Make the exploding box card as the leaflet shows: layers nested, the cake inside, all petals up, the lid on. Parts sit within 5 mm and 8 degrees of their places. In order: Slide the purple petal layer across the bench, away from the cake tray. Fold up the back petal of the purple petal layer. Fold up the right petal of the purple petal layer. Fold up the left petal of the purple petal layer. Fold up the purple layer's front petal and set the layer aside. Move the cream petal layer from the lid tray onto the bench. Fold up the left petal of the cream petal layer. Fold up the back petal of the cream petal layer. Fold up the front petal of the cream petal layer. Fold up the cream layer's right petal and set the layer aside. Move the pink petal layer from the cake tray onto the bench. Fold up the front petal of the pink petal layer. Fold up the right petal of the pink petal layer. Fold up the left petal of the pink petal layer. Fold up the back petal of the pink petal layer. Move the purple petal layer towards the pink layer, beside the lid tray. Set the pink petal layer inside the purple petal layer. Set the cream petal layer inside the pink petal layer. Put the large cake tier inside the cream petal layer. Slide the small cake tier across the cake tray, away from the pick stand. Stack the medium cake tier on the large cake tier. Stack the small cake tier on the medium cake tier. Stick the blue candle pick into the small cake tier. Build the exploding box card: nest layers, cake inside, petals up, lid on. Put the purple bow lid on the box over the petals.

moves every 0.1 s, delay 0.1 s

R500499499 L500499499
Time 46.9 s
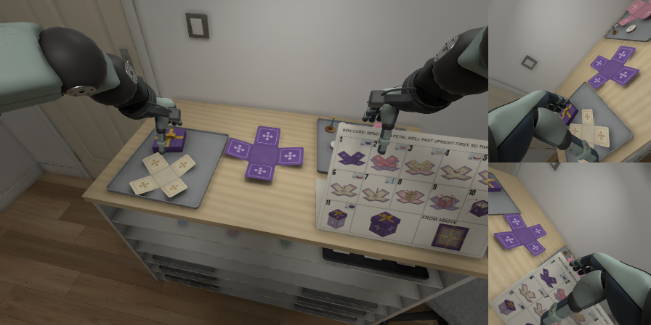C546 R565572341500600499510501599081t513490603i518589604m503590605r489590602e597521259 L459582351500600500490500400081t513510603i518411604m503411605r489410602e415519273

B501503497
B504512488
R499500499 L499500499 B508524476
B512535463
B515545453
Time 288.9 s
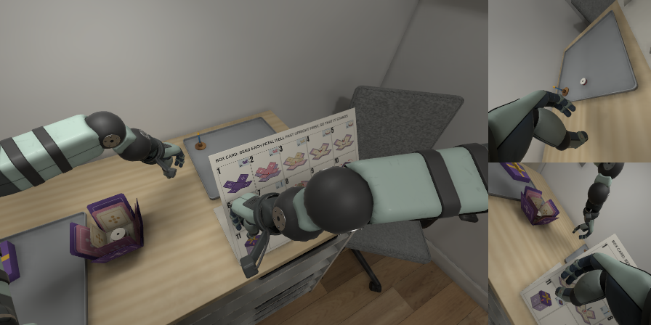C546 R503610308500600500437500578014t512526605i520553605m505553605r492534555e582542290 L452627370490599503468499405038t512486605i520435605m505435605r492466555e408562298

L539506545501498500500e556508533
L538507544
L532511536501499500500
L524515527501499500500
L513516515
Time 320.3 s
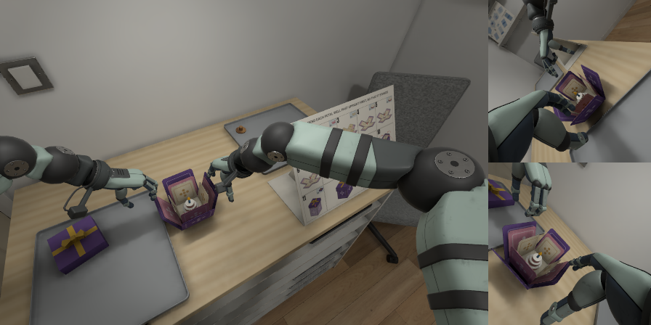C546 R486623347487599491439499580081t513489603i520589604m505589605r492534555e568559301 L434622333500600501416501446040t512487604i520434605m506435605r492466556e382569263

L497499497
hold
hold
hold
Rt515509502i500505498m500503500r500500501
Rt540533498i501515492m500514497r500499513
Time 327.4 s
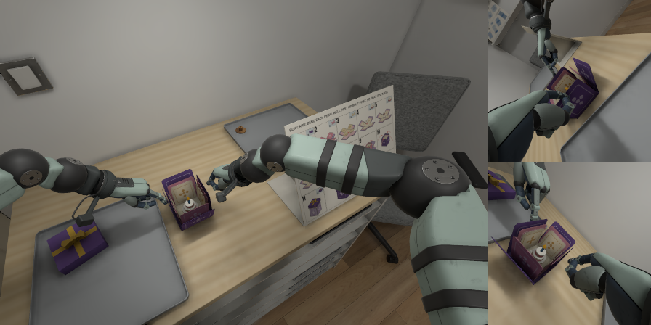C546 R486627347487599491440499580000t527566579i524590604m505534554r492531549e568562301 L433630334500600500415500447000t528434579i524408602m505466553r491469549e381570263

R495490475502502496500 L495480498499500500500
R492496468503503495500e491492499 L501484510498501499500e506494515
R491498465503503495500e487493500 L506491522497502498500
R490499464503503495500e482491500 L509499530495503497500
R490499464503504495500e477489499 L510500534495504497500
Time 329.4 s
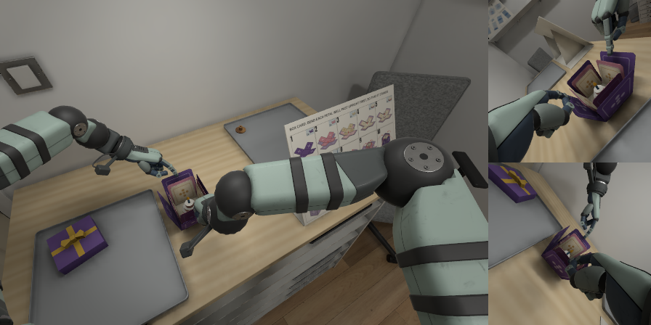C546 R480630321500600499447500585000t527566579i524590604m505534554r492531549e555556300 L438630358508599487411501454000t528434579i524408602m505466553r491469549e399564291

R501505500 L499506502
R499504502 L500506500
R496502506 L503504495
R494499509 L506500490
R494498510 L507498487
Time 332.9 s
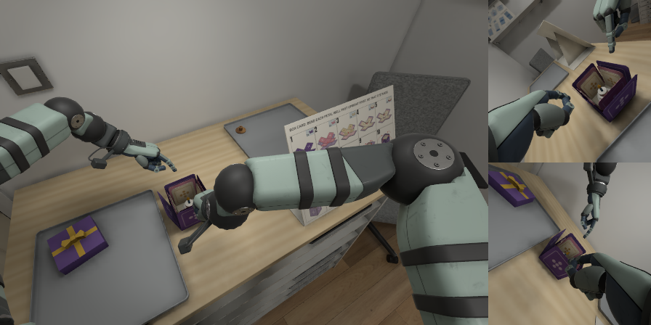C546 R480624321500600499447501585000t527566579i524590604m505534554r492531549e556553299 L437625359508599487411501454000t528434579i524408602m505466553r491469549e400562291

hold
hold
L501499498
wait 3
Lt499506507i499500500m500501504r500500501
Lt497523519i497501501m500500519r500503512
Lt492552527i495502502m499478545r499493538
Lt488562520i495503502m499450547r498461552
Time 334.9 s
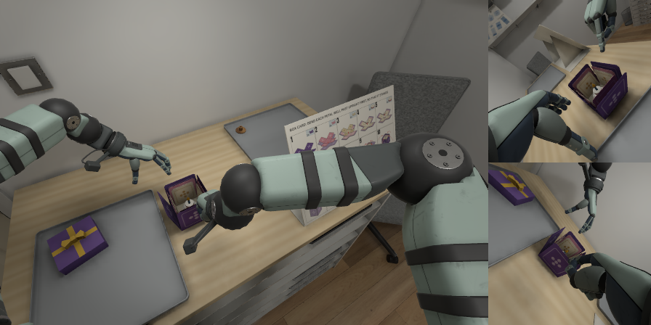C546 R485623321500600499447501585000t527566579i524590604m505534554r492531549e563552299 L433625354506599488406502465074t513505604i518418606m504419605r489418602e398560289

R537494496e537500494 L458498458505532500500i500510500m500511500r500511500
R527496496e526503495 L458498458505532500500t500497499i500510500m500510500r500511500
R514498498 L462499463504529500500t500497498i500509500m500505500r500505500
L467499469503525501500t500494500i500504500m500504500r500504500
L470500471502523501500t500496500i500503500
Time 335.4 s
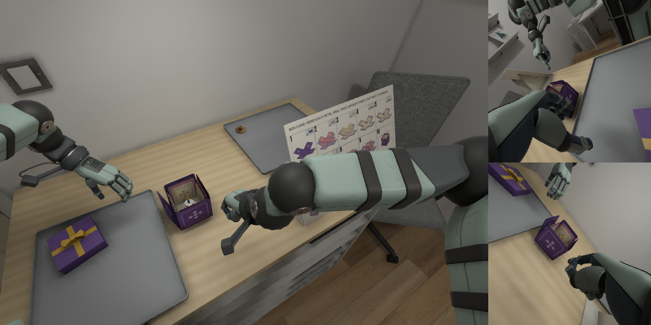C546 R498621320500600499447500585000t527566579i524590604m505534554r492531549e574552297 L412624335502600494402503518050t513495605i518433606m504433606r489432602e399550286

L469499468502525501500t500499500
L465498464503527500500
L464501463503526500500t500497500
L468508467503524500500t500495500
L476512476502518501500
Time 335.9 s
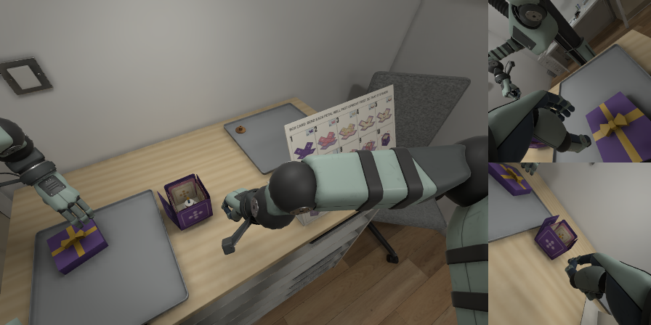C546 R498621320500600499447500585000t527566579i524590604m505534554r492531549e574552297 L394626317500600499422500562043t513490605i518434606m504435606r489434602e407536285

L488513487501509501500t500499500i500501500
L497511495t499499500i500500499
L500506498500501500500
hold
R501499498 Lt500499500
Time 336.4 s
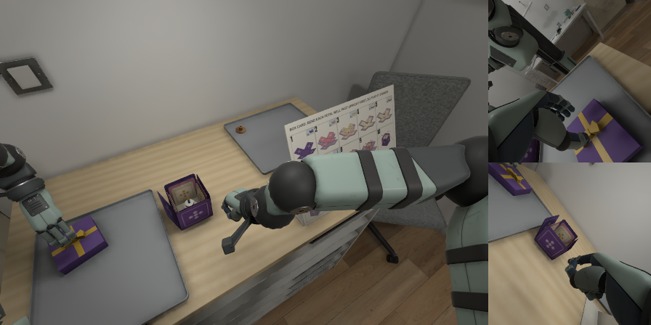C546 R498621320500600499447501585000t527566579i524590604m505534554r492531549e574552297 L391630314499600500428500569041t512488605i518435605m504435606r489434602e408537286

Li500500501
hold
hold
L501499500
hold
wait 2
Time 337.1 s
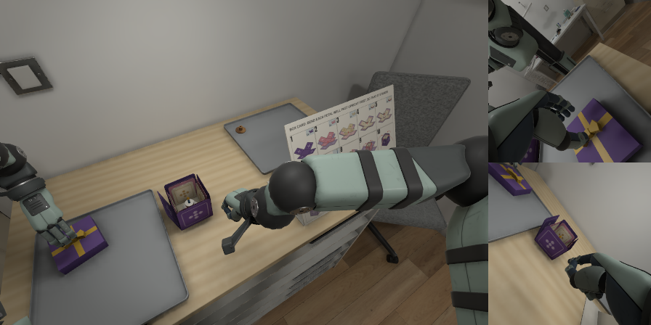C546 R498621320500600499447501585000t527566579i524590604m505534554r492531549e574551297 L391630314499600500428500569040t512487605i518434606m504435606r489434602e408537287

L501503500t500497500i500503500m500503500r500503500
L500508502t500498500m500501500
L499513504501501500500m500501500r500501500
L499516504501502500500t500498500i500502500m500501500r500501500
L500516502i500500499
L500514500
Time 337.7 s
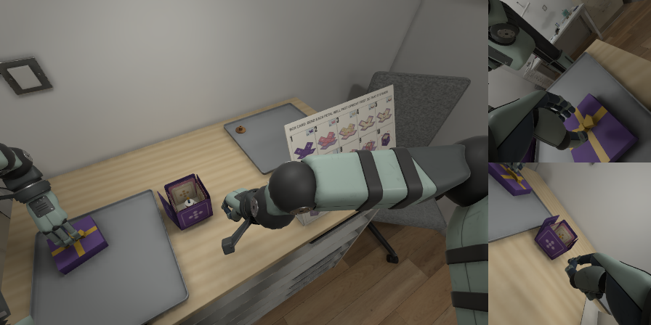C546 R498621320500600499447501585000t527566579i524590604m505534554r492531549e574551297 L390636316500600500429499570035t513485605i518438606m504437605r489436602e407543290

L501510499
L501506499
L501502499
hold
hold
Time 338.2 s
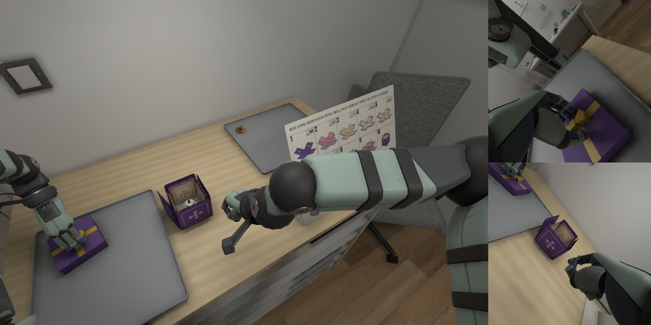C546 R498621320500600499447501585000t527566579i524590604m505534554r492531549e574551297 L390640316500600501429499570034t513484605i518437605m504437605r489437602e407545290

Lt500498500i500501501m500502500r500502500
Lt500495500i500504501m500505500r500505500
Lt500495500m500505500r500505500
Lt500495500i500506500m500505500r500506500
Lt500495500i500507500m500505500r500506500
Lt500495500i500507500m500505500r500506500
Lt500495500i500507500m499505500r500506500
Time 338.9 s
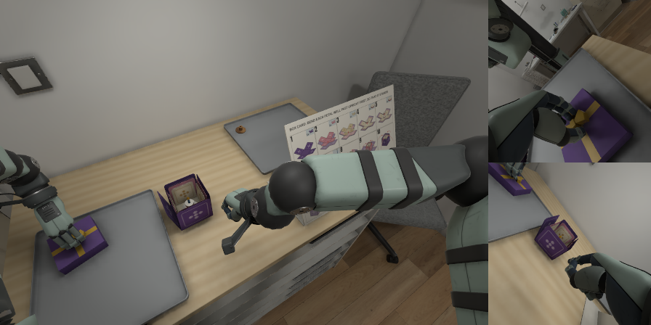C546 R498621320500600499447501585000t527566579i524590604m505534554r492531549e574551297 L390640316500600501429499570020t513477605i518445606m504444606r489445602e407545290

Lt500495500i500507500m499506500r500506500
Lt500495500i500507500m500506500r500506500
Lt500499500i500504500m500506500r500501499
Li500501499m500506500
Lt500497499i500503499m500502500r500501499
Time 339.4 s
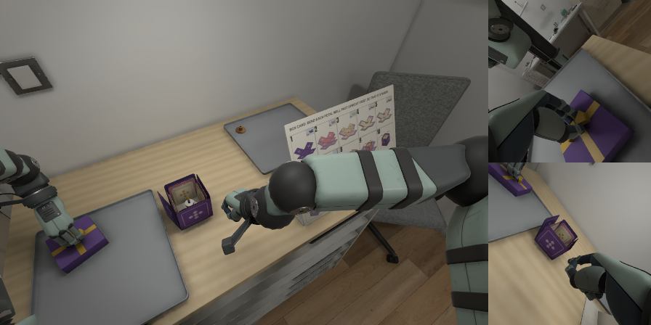C546 R498621320500600499447501585000t527566579i524590604m505534554r492531549e574552297 L390640316499600501429499570011t513475606i518451606m503453606r489450602e407545291

Lt500490498i500507498m500501499
Lt500485496i499509498m500501498
Lt501483495i499510497m500503498
Lr501502499
hold
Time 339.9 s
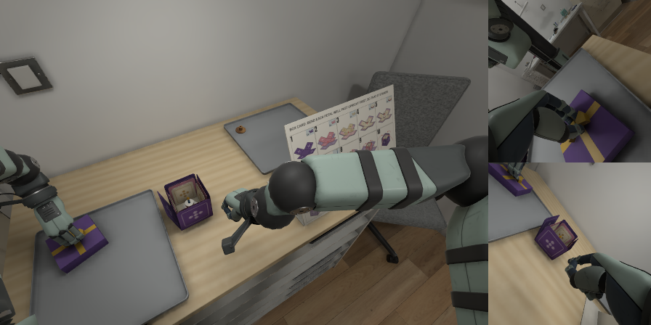C546 R498621320500600499447501585000t527566579i524590604m505534554r492531549e574552297 L390640316499600501429499570009t513474605i518452606m503453605r490450602e407545290

hold
Lr500501500
hold
L501500498
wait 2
L501494498
L502487498
L506478500500497500500
L512471503500494500500
L525468509500487500500
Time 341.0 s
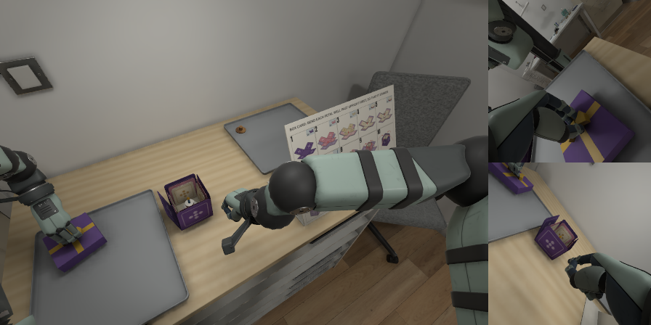C546 R498621320500600499447501585000t527566579i524590604m505534554r492531549e575551297 L391634316500600500427499568009t513474605i518452606m503453606r490450602e408539287

L538468513500481500500e498481483
L546469516500476500500
L550469518500474500500
L552470519500473500500
L551471518500473500500t500485495r500502499
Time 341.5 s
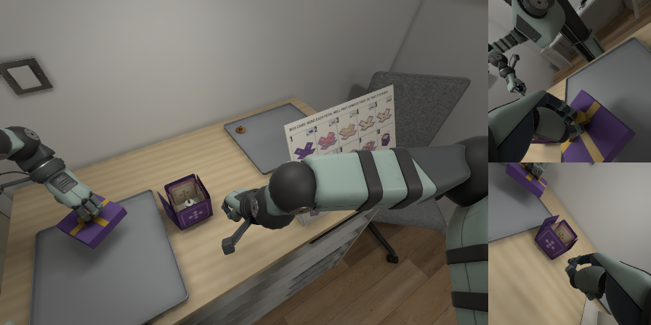C546 R498621320500600499447501585000t527566579i524590604m505534554r492531549e574552297 L412619325499600500407499536009t513474605i518452606m503453606r490450602e405530276

L553477519501472500500
L555484520501471500500
L556492520500470500500e493507499
L558497521500469499500
L557500521500469499500
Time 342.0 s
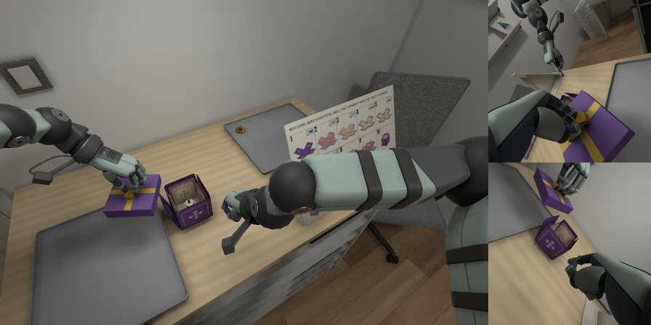C546 R498621320500600499447501585000t527566579i524590604m505534554r492531549e574552297 L443610338499600500402499480009t513474605i518452606m503453606r489450602e402531273

L554500520501471500500
L544500515501477500500
L531500510500484499500
L516500505500492499500
hold
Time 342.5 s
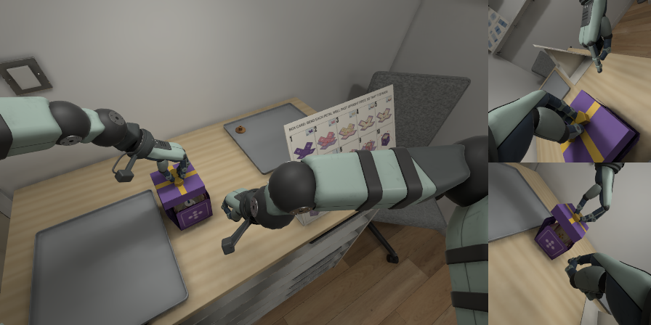C546 R498621320500600499447501585000t527566579i524590604m505534554r492531549e574551297 L461610346499600500415499447009t513474605i518452606m503453606r489450602e408529279

hold
hold
hold
hold
L499500496502500500500
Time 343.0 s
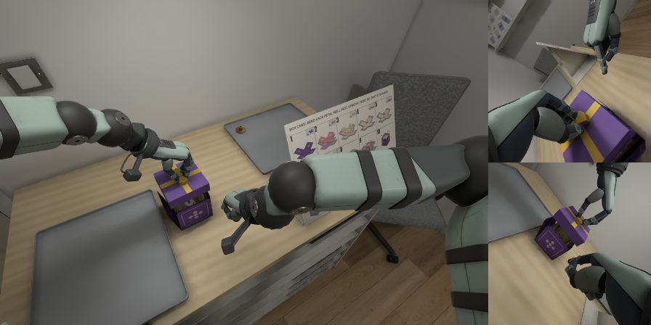C546 R498621320500600499447501585000t527566579i524590604m505534554r492531549e574551297 L461610346500600500415500447009t513474605i518452606m503453606r489450602e409529279

L498500493505500499500
L496500490507501498500
L496500489508502498500
L495500488509502498500
L496500488509502497500
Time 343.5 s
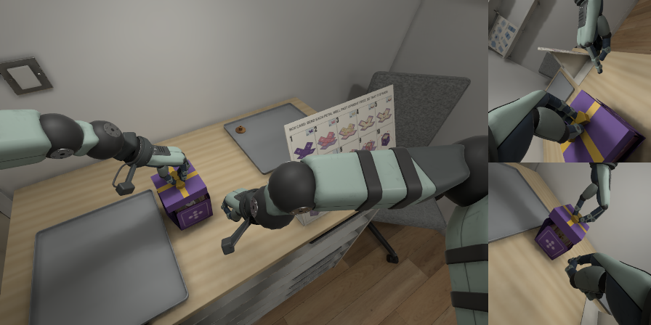C546 R498621320500600499447501585000t527566579i524590604m505534554r492531549e574551297 L459611342502599512414508449009t513474605i518452606m503453606r489450602e402531273

L496501489509502497500
L496501489509502498500
L497502490507501498500
L498503492505501499500
L499506495503501499500
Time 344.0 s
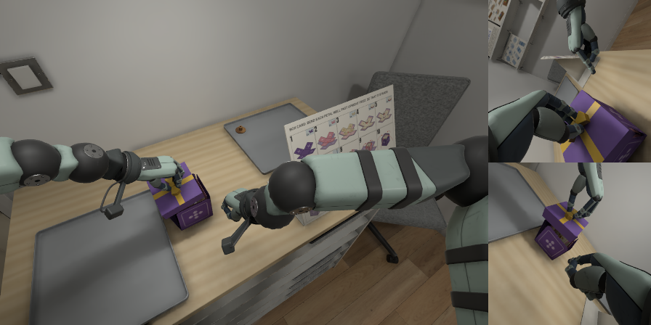C546 R498621320500600499447501585000t527566579i524590604m505534554r492531549e574552297 L458612338507596525414518453009t513474605i518452606m503453606r489450602e394536267

L500507498
L501508499
L501507500
L502506501
L504503503
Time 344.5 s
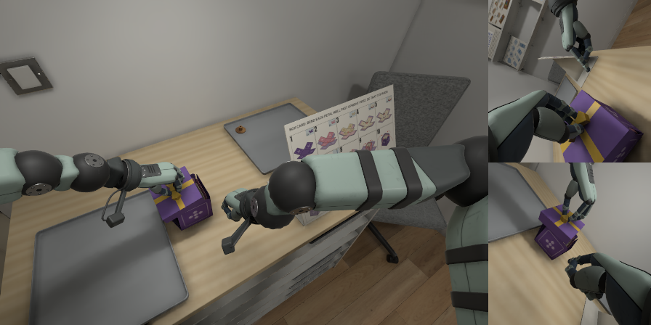C546 R498621320500600499447501585000t527566579i524590604m505534554r492531549e574552297 L458616338507596526413519454009t513474605i518452606m503453606r489450602e394538268

L505501504499500501500
L505499506
L505499506
L506499506499500500500
L505499506
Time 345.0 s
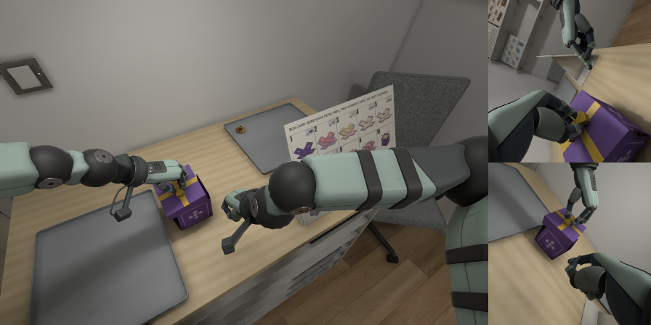C546 R498621320500600499447501585000t527566579i524590604m505534554r492531549e574552297 L460616342507597525413518453009t513474605i518452606m503453606r489450602e397537272

L506498506499500500500
L505499505
L504499504
hold
hold
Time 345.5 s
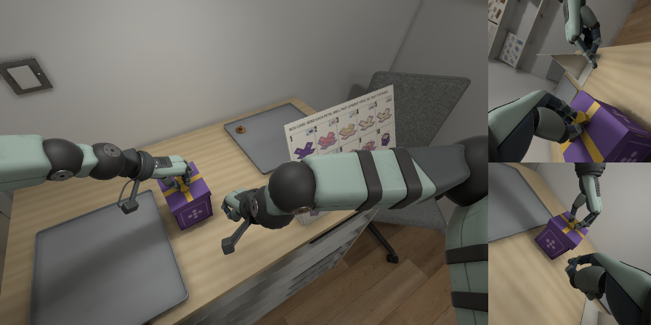C546 R498621320500600499447501585000t527566579i524590604m505534554r492531549e574551297 L461616344507597524413517453009t513474605i518452606m503453606r489450602e399536275

hold
hold
L501499499499500501500
L502500501496500501500
L502501504493500502500
L502502505491500502500
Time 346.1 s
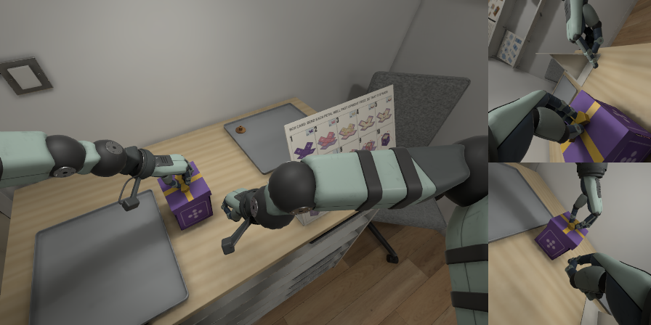C546 R498621320500600499447501585000t527566579i524590604m505534554r492531549e574551297 L462617346505598517413513452009t513474605i518452606m503453606r489450602e402535278

L502502505490500503500
L502503503491500503500
L503503503492500502500
L502503501494500501500
L501503500496500501500
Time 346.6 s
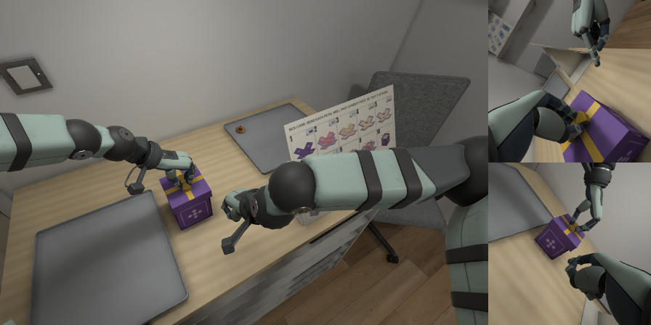C546 R498621320500600499447501585000t527566579i524590604m505534554r492531549e574551297 L462619347502600503413503451009t513474605i518452606m503453606r489450602e408534283

L500504498
L500504497
L500504496
L500504496
L500505497
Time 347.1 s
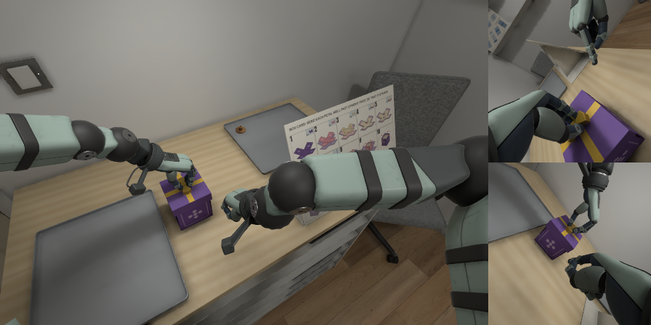C546 R498621320500600499447501585000t527566579i524590604m505534554r492531549e574551297 L462621346502600502413502451009t513474605i518452606m503453606r489450602e408534284

L501505498
L501504499e499506504
L501503499
L501502499
L501502499
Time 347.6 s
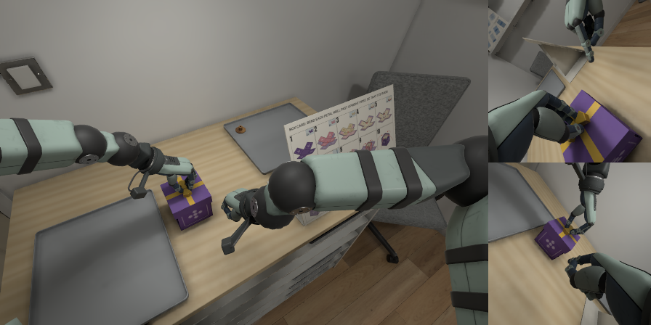C546 R498621320500600499447501585000t527566579i524590604m505534554r492531549e574551297 L462624346502600502413502451009t513474605i518452606m503453606r489450602e407536285

hold
L501501499
L501501498
L500502498
L501499499
hold
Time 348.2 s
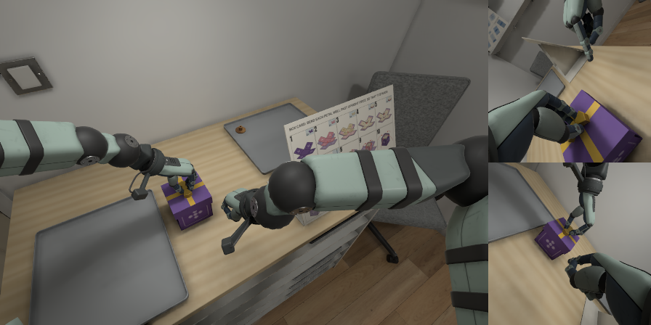C546 R498621320500600499447501585000t527566579i524590604m505534554r492531549e574551297 L462624346502600502413502451009t513474605i518452606m503453606r489450602e407536285

hold
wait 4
L500499498t501487496i499508497
Lt500494499i500504499m500502499r500501500
Lt500501500i501500500m500499500r500499500
Li500499500
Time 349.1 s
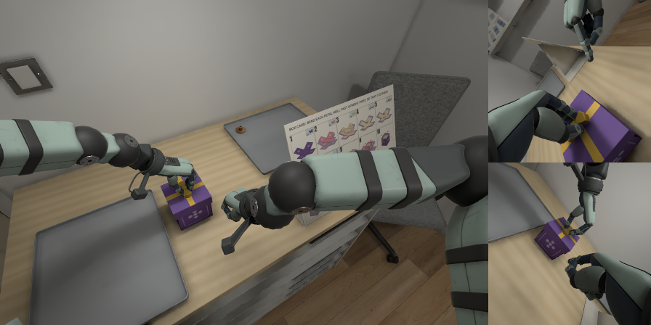C546 R498621320500600499447501585000t527566579i524590604m505534554r492531549e574551297 L462624346502600502413502451011t513475605i518451607m503452606r489450602e407536285

Lm500499500r500499500
R501498499 L501498499t500500499i499499500m500499500r500499500
R503495498 L501493499t500501500i500498500m500498500r500497500
R507489497 L501487499t500505499i500493499m500494499r500494500
R512482495 L501478498t500507500i500490499m500491500r500491500
R516475494 L499471498t500509500i500489499m500489500r500491500
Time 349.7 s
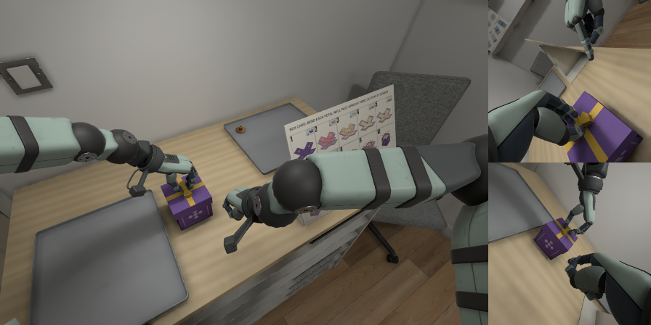C546 R500617319500600499447501585000t527566579i524590604m505534554r492531549e577549295 L462619346502600502413502451021t513479605i518445606m503446605r489444602e407534283

R517472493500501500500 L491470498t500509500i500489500m501489500r500490500
R516473493 L480473498499499500500t500510500i500490500m501489500r500489500
R512479495 L464481497t500511500i500489500m500488500r500488500
R509485497 L451489497499499501500t500512500i500489500m500488500r500487500
R505492498 L444494496500498501500t500512500i500489500m500488500r500488500
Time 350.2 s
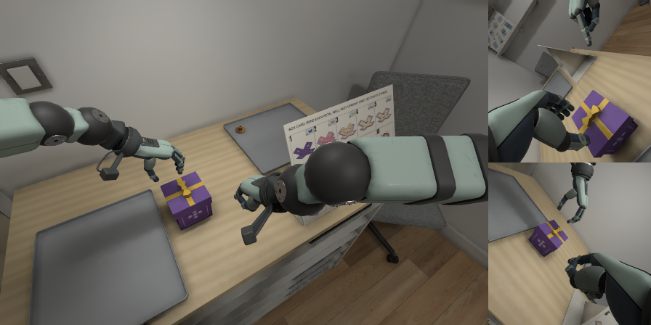C546 R507606318500600499448501585000t527566579i524590604m505534554r492531549e584542289 L448608345501600501413502450053t513494605i518429606m503429605r489427602e402531273

R502497498 L443495496t500512500i500489500m500489500r500488500
L443495496499499501500t500511499i500489500m500489500r500489500
L444494496499499501500t500509498i500490498m500489499r500491500
L444494496499498501500i500493499m500492500r500494500e490507490
L449495496
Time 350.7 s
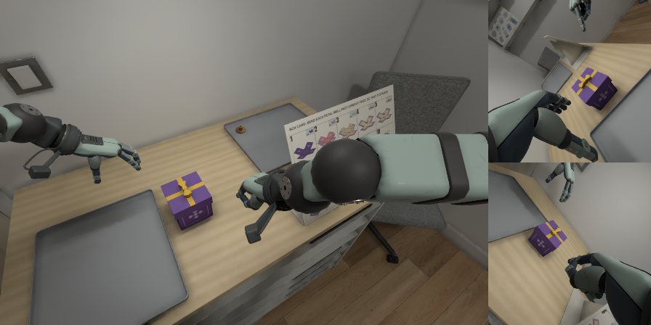C546 R508605317500600499448501585000t527566579i524590604m505534554r492531549e585541289 L418606343501600500415501448081t513509604i518413605m503412605r489411602e395534264

L460496496m500498500
L473497497
L487498498500499501500
hold
hold
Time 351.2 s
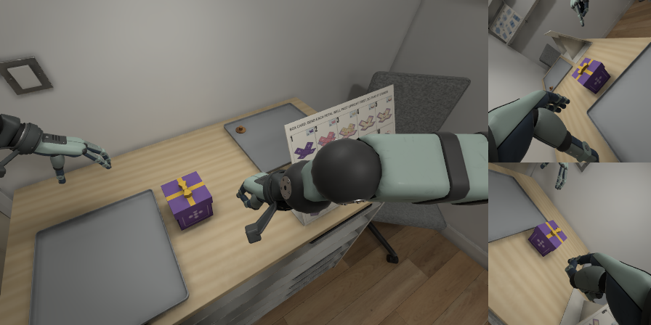C546 R508605317500600499448501585000t527566579i524590604m505534554r492531549e585541289 L405605342500600500415500447081t512511603i518411604m503410605r489410602e394535263

L502499499500500500500
hold
hold
hold
L501499498
